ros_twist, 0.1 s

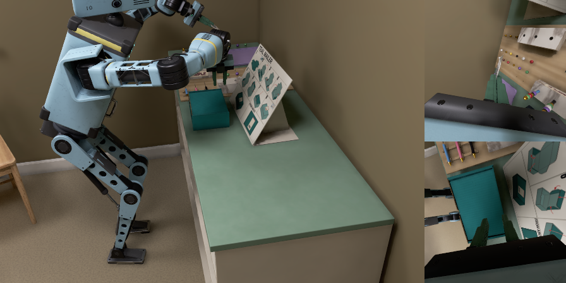R 533 -61 176, -2 24 -97, 99 10 0, 30. L 503 331 305, 81 12 -57, -57 -8 -82, 0. Base. Camera 528 -1727 918, -2 85 -53, 100 0 -5

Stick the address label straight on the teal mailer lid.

right_twist: {linear: {x: 0.000, y: 0.000, z: 0.000}, angular: {x: 0.00, y: 0.00, z: 0.00}}
right_gripper: {position: 0.030}
left_twist: {linear: {x: 0.030, y: -0.232, z: -0.024}, angular: {x: 0.00, y: 0.00, z: 0.00}}
left_gripper: {position: 0.000}
cmd_vel: {linear: {x: 0.000, y: 0.000}, angular: {z: 0.00}}
